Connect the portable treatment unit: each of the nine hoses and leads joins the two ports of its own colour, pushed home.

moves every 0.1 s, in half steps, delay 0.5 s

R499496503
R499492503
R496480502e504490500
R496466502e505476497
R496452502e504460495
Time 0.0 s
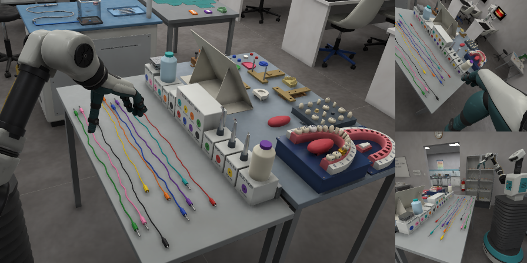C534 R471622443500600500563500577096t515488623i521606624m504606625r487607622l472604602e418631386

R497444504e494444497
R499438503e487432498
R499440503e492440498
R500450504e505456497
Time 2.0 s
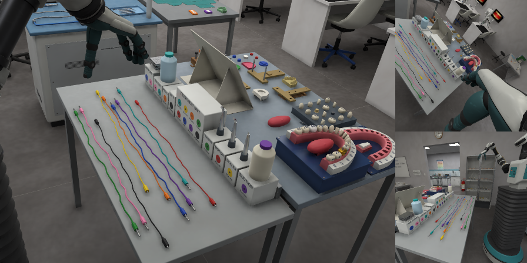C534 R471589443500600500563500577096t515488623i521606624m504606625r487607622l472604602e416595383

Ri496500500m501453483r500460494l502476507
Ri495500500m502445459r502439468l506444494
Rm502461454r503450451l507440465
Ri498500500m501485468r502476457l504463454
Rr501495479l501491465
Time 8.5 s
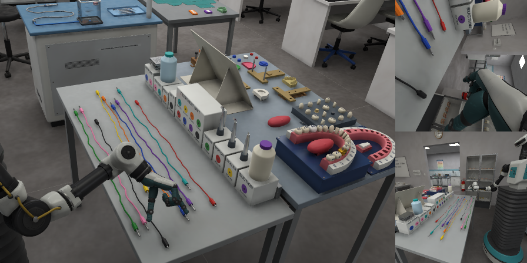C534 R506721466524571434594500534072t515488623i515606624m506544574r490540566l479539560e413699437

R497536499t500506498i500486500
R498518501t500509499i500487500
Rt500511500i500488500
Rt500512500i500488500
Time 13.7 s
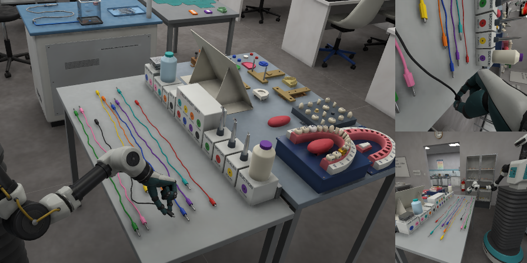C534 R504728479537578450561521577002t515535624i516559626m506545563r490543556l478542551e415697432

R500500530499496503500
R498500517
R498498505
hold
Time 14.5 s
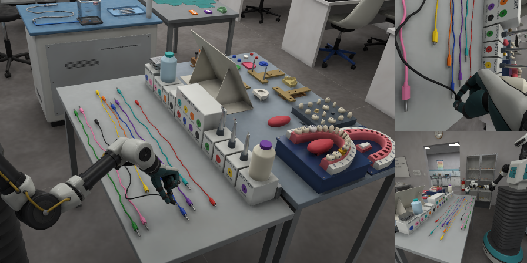C534 R505729491539583459536527589002t515535624i516559626m506545563r490543556l478542551e419696441

B519503508
B528505511
B535506514
B541506517
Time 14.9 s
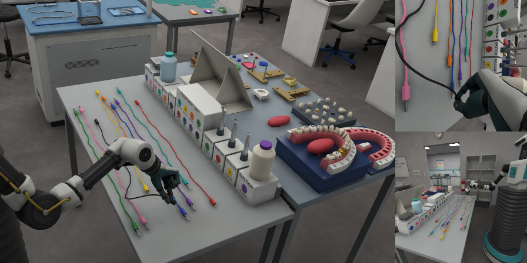C534 R506729491539583459537527589002t515535624i516559626m506545563r490543556l478542551e419696441

B544506518
B546507519
B545507519
B544507518
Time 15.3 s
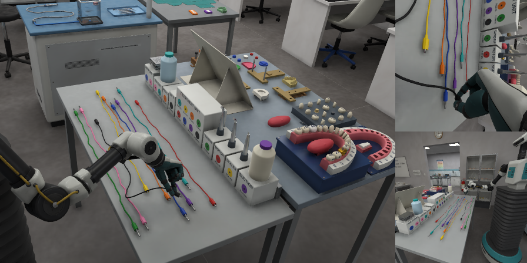C534 R509728503540583461534526590002t515535624i516559626m506545563r490543556l478542551e424696449

B540506516
B535505514
B528504512
B520503509
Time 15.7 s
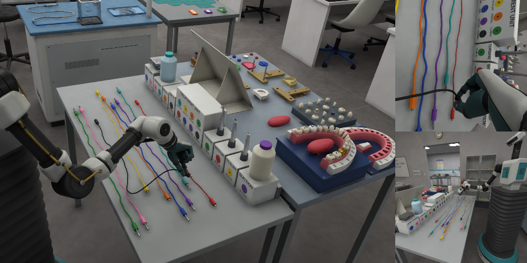C534 R518729530542583463529527592002t515535624i516559626m506545563r490543556l478542551e435696469

B511502504
hold
hold
hold
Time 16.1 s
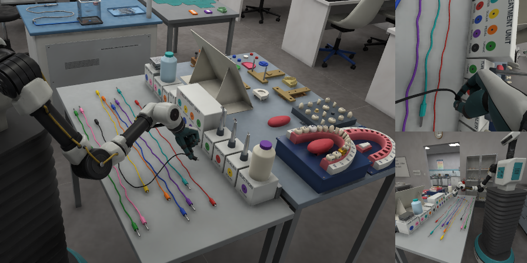C534 R524729553543583464525527593002t515535624i516559626m506545563r490543556l478542551e444696489

hold
hold
hold
hold
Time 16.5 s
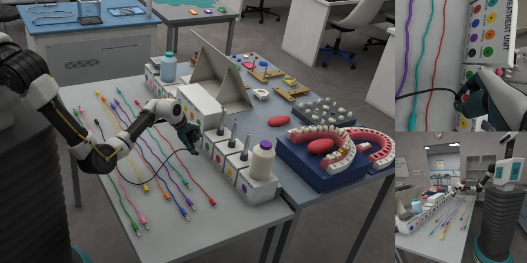C534 R524729558544583465524527593002t515535624i516559626m506545563r490543556l478542551e446696495

hold
hold
R488496520
R480496543502496499500
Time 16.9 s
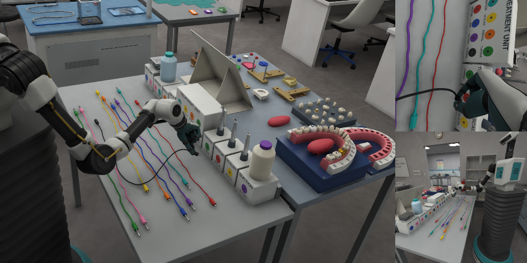C534 R525729558544583465524527593002t515535624i516559626m506545563r490543556l478542551e446696496

R473496556506486494500
R475498555510474493500
R476500547511468492500
R482500542513466491500t501512496i502487495
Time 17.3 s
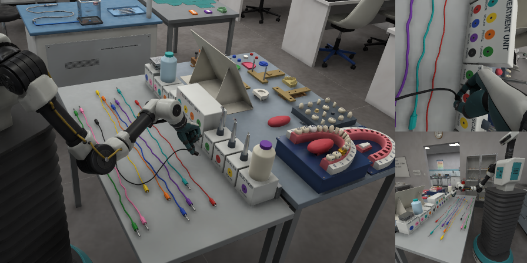C534 R524729558544583465524527593002t515535624i516559626m506545563r490543556l478542551e446696496

R483502536513466491500t501514495i502485494
R486502533513466491500t501512496i502487495
R488502532514466492500t501515495i503485494
R490504533514466492500t501512496i502488496
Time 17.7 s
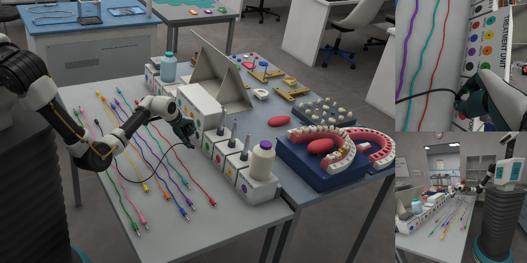C534 R520729570551583475513522597002t515535624i516559626m506545563r490543556l478542551e442698502

R492506532513468491500t501515495i502486495
R495508532513468491500t502517494i503483493
R499512535514466492500t501515495i502485494
R503516539514468492500t501512497i502488496r500501499
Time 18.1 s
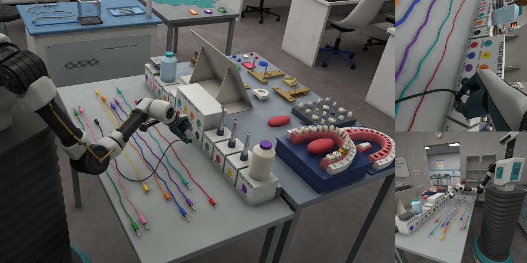C534 R517730578560580496490512599002t515535624i516558625m506545563r490543556l478542551e440699500

R511524542510474493500t502515496i502486495
R518528541506482494500t502513496i502488496
R520526532504490498500t501511496i501489496
R516520521t502513496i502486495
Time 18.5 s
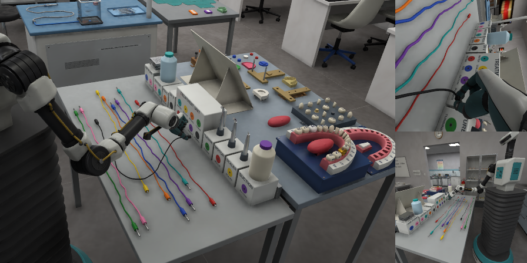C534 R516732586563576518467505594002t515535624i517558625m506545563r490543556l478542551e441699498

R509508509t502511497i502488496
Rt501511497
hold
Ri501489496
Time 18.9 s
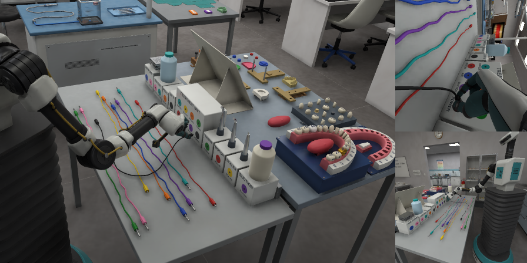C534 R520738595561572533452500588002t515535624i516559626m506545563r490543555l478542551e445696506

hold
hold
R497496499500506500500
R497494499500512500500
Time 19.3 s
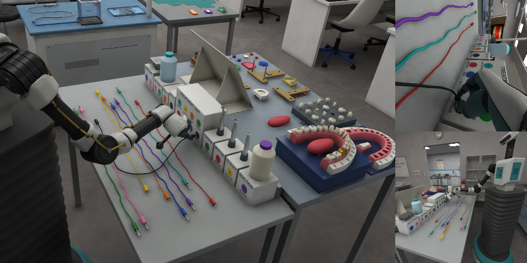C534 R522740597561572534452500588002t515535625i516559626m506545563r490543555l478542551e446695508

R497492499500514500500
R497490499500512500500
hold
hold
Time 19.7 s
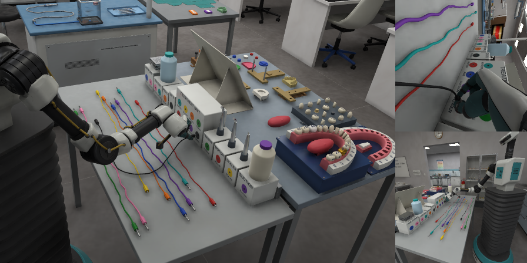C534 R522740597561572533452500588002t515535625i516559625m506545563r490543555l478542551e446695508

hold
hold
hold
R497498499
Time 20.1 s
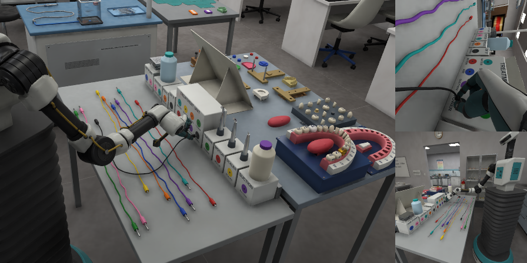C534 R522739596564572528460500592002t515535625i516559625m506545563r490543555l478542551e444696508

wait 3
R497496499498500501500
R498496501
R499494503
R501496502
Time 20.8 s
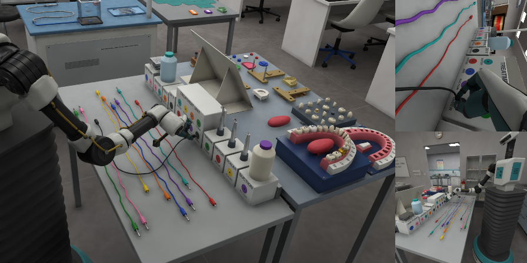C534 R522739596564572528460500592002t515535625i516559625m506545563r490543555l478542551e444696509

R501496502
R501496502501498502500
R500494500501496502500
R502494499500494500500
R504496500499490498500
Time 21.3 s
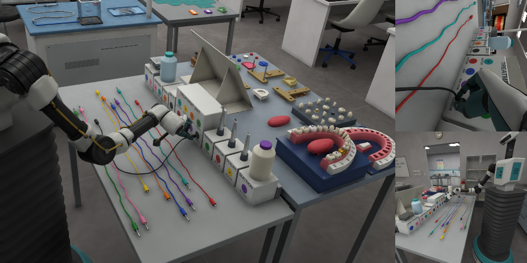C534 R522739597563572527460501592002t515535625i516559625m506545563r490543555l478542551e444696509

R505496502499488498500
R508494502500486500500t501514495i502487495
R509494504500488500500t501516494i503485494
Rt500519493i503483493
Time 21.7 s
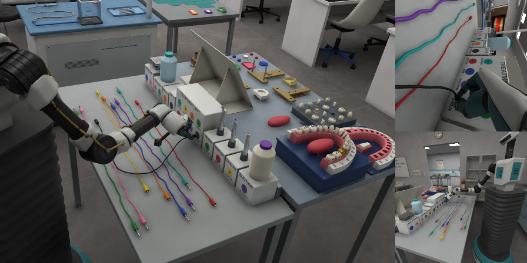C534 R523739597562573529458500591002t515535625i516559625m506545563r490543555l478542551e445695510

Rt500521492i503480492
Rt500523491i504478491
Rt500524490i504477490
hold
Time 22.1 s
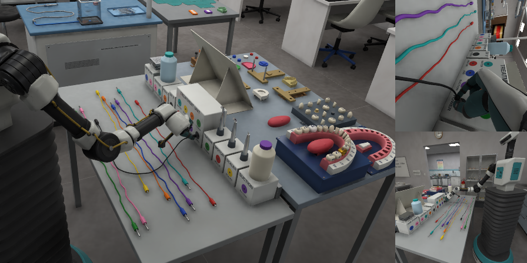C534 R523739597559573533451500587002t517535625i516558625m506545563r490543555l478542551e448694510

R507494505502498499500t502533484i507468483
R508494507502496499500t502536482i505465480
R511492508501496497500i505464479
R514494508499496498500t502536481
